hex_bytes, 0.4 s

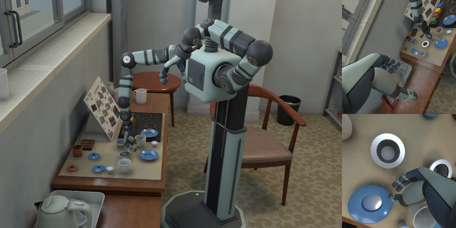R -150 1005 1691, 71 67 -20, -65 74 18, 14, tips 12 26 105, 20 52 105, 5 53 105, -8 34 55. L 37 478 1352, 16 98 -6, 92 -17 -35, 70, tips 13 2 105, 17 -81 105, 3 -81 105, -11 -81 102. Base. Camera 1678, 2 42 91, 100 -4 0

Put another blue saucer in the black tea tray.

81184889F800800800D4A8008008008008008008008008008008008008008008008008008001FC800800800800800800800800800800800800800800800
